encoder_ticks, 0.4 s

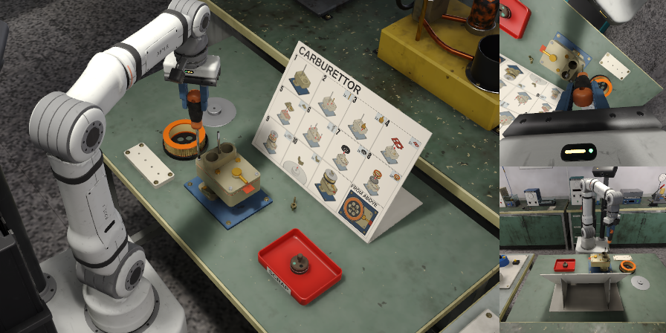R joints -27 -8 106 0 82 163, 376 159 281, -1 0 -100, -70 72 0, 31. Torso joints 352. Base. Camera -184 -829 1292, 40 55 -73, 81 -58 0
1744,1962,3259,2048,2976,3899,31,352,0,0,2048

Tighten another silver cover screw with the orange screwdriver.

1744,1961,3261,2048,2974,3944,0,352,0,0,2048
